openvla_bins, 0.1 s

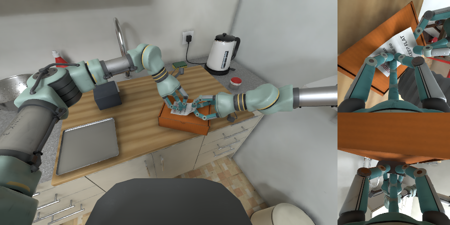R 112 -20 562, -80 9 60, -54 35 -77, 13, tips 0 -18 146, 11 6 144, -11 6 144. L 55 -28 587, 53 68 51, 80 -20 -56, 3, tips 0 10 146, 8 -5 146, -7 -5 146. Base. Head 0 47. Camera 523, 0 -68 -73

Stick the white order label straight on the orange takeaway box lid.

128 128 128 128 128 128 26 128 128 128 128 128 128 128 128 128 128 128 128 128 128 128 28 128 128 128 128 128 128 127 128 128 128 128 128 128 128
